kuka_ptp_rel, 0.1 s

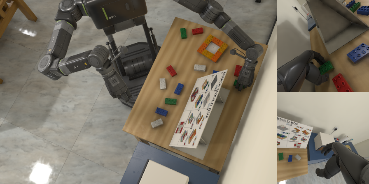R joints 96 29 -62 96 69 -96 46, 511 -81 447, 0 0 -100, 97 26 0, 54, tips 15 12 124, 23 81 125, 6 81 125, -10 40 66, -22 39 59. L joints 37 46 -16 42 82 -66 -72, 506 514 23, 0 0 -100, -79 61 0, 38, tips 15 -21 124, 23 -73 125, 6 -74 125, -10 -40 66, -22 -39 60. Torso joints 354. Base. Camera 1061 42 1801, -36 -4 -93, 27 95 -15

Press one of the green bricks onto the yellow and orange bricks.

R: GRIP(54.1)
L: PTP_REL {A1 0.04, A2 -0.02, A3 -0.01, A4 -0.06, A5 -0.01, A6 0.00, A7 -0.03}
L: GRIP(37.6)
